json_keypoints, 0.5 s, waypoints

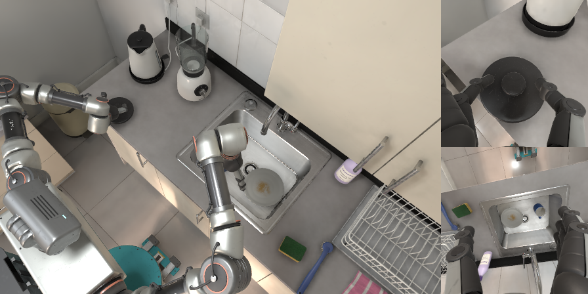R 579 -150 393, 0 0 -100, 0 100 0, 126, tips 0 -75 145, 23 74 147, 0 74 147, -23 74 147. L 503 511 78, 53 55 -65, 73 -69 0, 66, tips 0 43 145, 23 -102 129, 0 -41 147, -23 -102 129. Base. Camera 251 -422 1441, 32 30 -90, 74 -67 4
{"right": {"points": [578.9, -149.7, 512.6, 578.8, -222.7, 392.5, 579.0, -76.6, 392.7], "thumb": [0.0, -75.3, 145.1], "index": [23.0, 73.6, 146.7], "middle": [0.0, 73.6, 146.7], "ring": [-23.0, 73.6, 146.7]}, "left": {"points": [439.7, 444.2, 155.7, 533.9, 481.2, 78.3, 471.7, 540.0, 78.0], "thumb": [0.0, 42.7, 145.0], "index": [23.0, -102.4, 129.0], "middle": [0.0, -40.6, 146.5], "ring": [-23.0, -102.4, 129.2]}, "base": [0.0, 0.0, 0.000]}

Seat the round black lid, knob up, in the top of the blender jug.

{"left": {"points": [444.5, 448.9, 118.1, 537.3, 487.2, 40.6, 477.9, 543.4, 40.4], "thumb": [0.0, 40.7, 145.0], "index": [23.0, -103.0, 128.6], "middle": [0.0, -39.1, 146.4], "ring": [-23.0, -101.9, 128.8]}}
